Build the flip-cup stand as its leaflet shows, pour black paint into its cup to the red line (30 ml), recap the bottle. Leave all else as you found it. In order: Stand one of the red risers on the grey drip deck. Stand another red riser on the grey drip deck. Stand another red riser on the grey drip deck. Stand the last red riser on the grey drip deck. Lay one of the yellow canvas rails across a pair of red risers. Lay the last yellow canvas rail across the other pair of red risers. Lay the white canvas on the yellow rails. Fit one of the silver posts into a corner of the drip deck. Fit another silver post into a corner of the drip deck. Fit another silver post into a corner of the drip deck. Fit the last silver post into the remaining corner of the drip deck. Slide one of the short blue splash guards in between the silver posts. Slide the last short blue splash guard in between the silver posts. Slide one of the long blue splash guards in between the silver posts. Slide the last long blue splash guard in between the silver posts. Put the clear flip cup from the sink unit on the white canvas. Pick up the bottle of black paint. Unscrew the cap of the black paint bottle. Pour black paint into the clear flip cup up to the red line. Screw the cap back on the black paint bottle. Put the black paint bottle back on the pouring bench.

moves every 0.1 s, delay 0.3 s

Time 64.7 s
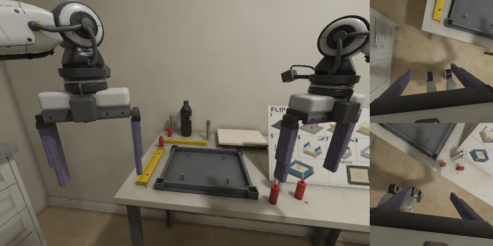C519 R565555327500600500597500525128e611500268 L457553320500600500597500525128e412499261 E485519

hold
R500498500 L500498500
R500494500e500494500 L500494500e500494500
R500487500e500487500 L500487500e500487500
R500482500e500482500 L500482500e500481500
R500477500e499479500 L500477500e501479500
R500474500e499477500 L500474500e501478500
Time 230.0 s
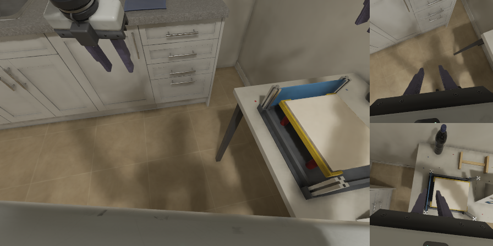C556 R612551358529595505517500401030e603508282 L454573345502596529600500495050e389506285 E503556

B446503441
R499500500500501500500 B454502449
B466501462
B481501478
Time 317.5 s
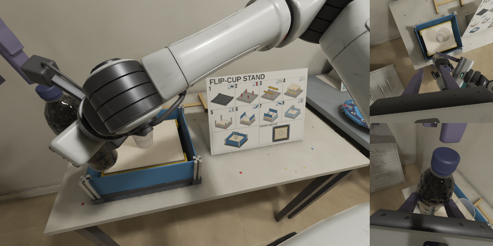C543 R440571311437569536540489591069e548508320 L433531308512599508599488499055e392497244 E477543

hold
hold
hold
R501499500
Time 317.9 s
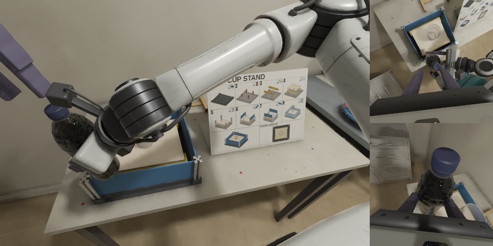C543 R439578310433570527526488596069e550513322 L438534304518598508598483487055e389501242 E477543

hold
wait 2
R501500500500500495500
R501501500499500491500
R501501499499500492500e489487494
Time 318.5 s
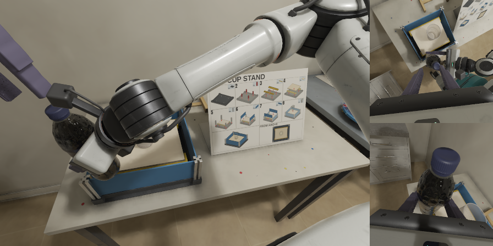C543 R439578310433570527526488596069e550512322 L438534304518598507598483487055e389501242 E477543

R501501499500500494500
hold
hold
hold
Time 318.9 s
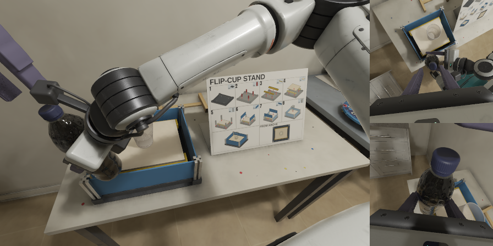C543 R440579310441577526525487596069e547509320 L438534304518598507598483487055e389501243 E477543

L504506500502500502500
L507512500503499503500
L507516500502499502500
L505518501501500502500
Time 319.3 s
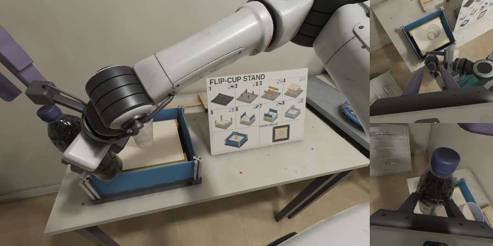C543 R440579310442577526524486596069e546508319 L438535305518598508598483487055e389501242 E477543

L503515501501500501500
L502509501
L501504500
hold
